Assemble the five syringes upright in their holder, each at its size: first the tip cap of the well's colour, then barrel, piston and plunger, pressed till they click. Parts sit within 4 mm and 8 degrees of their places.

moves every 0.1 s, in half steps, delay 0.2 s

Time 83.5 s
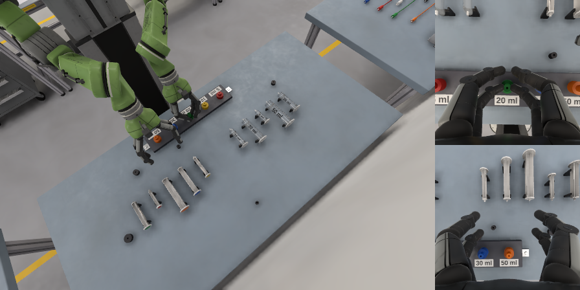C568 R444646307526591467421500438094t518445647i518554647m482554647r482446647e365602371 L462659344526591467421500439009t518513644i518489645m482487646r482512646e436602441

Rt500509500i500492500m500494500r500508500 Lt500492496i500513492m500523488r500477487
Rt500512497i500488498m500490499r500512498 Lt500510502i500491502m500502498r500498498
Ri500488495m500490497r500512495 L498496501t500524504i500473505m500484501r500516501
Rt500506496i500488488m500489491r500512488 Lt500525504i500471506m500481502r500520502
Rt500504496i500488486m500487485r500512486 Lt500516502m500481502r500519502
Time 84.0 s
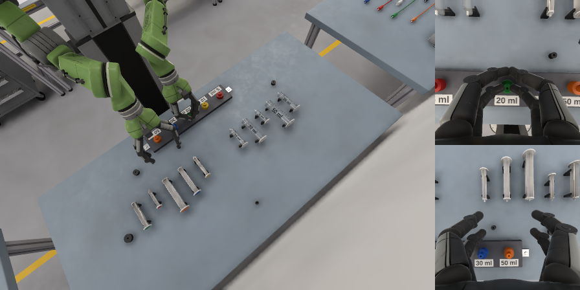C568 R444646307526591467421500438078t518453647i518547646m482549647r482453646e365602371 L462659344526591467421500439000t518509642i518496641m482488645r482512645e436602441

Rt500506492i500489489m500488487r500511489 Lt500505501i500491501m500492501r500509501
Rt500511488i500497495m500490492r500504495 Li500498500r500502500
Rt500510491i500497499m500497498r500503499 Lt500499500
Rt500507495i500497500m500497500r500503500 Li500501500
Rt500503500i500498500m500498500r500502500 Lt500499500
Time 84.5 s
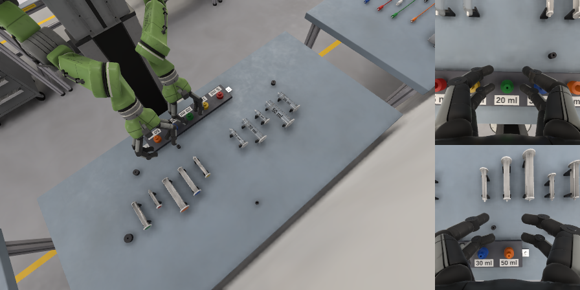C568 R444646307526591467421500438051t518463638i518530631m482531632r482470631e365602371 L462659344526591467421500439049t518533647i518468647m482469647r482531647e436602441

Rt500500502i500490496m500489496r500510496 L499500503t500499500
Rt500499499i500499500m500499500r500501500
Rt500502498 Lt500499500i500501500
L498498501
hold
